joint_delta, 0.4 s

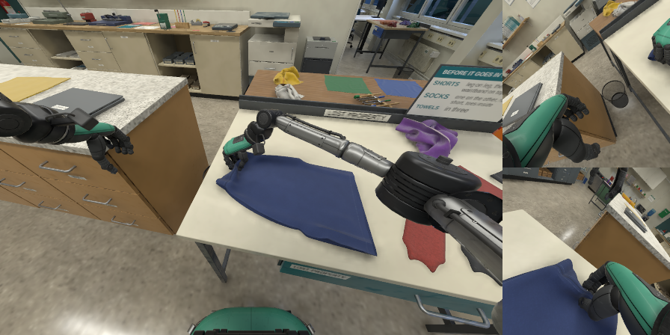R joints 82 17 -77 68 92 -59 -39, 578 54 801, 0 0 -100, 16 99 0, 4, tips 14 35 123, 20 55 126, 3 53 126, -13 48 122, -28 49 110. L joints 85 89 -71 121 71 -61 36, 496 351 921, -1 -1 -100, -100 1 1, 58, tips 15 -11 124, 21 -83 126, 4 -83 125, -13 -84 122, -27 -86 109. Torso joints 188. Base. Head 0 35. Camera 171 0 1233, 69 0 -73, 0 -100 0

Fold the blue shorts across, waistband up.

R511517509522503483512496t506537482i499477489m502486493r501499499l500500500 L500500500500500500500501t500499500i500500500m500500500r500500500 B500500500
